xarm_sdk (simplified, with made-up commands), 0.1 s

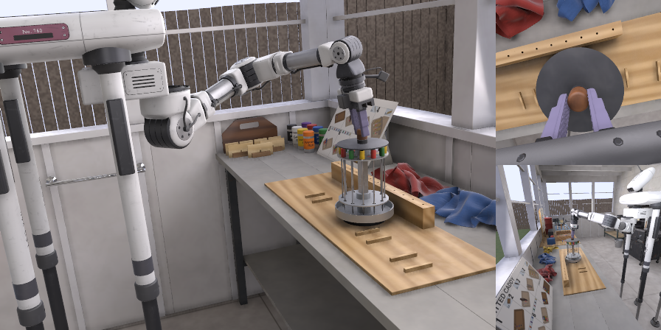R 749 -113 1107, 18 -1 -98, -1 -100 0, 26. Base. Camera 111 -1238 1376, 25 93 -26, 96 -28 -8
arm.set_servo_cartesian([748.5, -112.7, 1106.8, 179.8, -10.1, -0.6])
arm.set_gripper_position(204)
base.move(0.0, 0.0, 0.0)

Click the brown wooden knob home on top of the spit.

arm.set_servo_cartesian([748.7, -111.8, 1106.8, 179.9, -10.1, -0.5])
arm.set_gripper_position(390)
base.move(-0.1, -0.2, 0.0)
